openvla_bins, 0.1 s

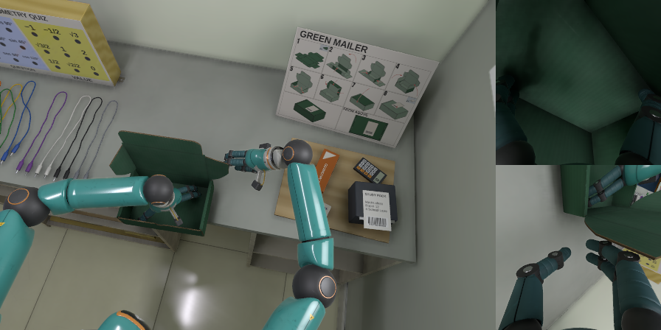R -40 1 985, -68 11 73, -72 -33 -61, 22, tips 0 -20 145, 12 19 147, -12 19 147. L -238 128 1048, -10 29 95, -85 47 -23, 126, tips 0 94 132, 12 -93 134, -12 -93 134. Base. Camera 1855, 3 -42 -91

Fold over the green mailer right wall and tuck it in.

125 140 123 128 131 129 44 128 128 128 128 128 128 128 128 128 128 128 128 128 128 128 255 128 128 129 128 128 128 128 128 128 128 128 128
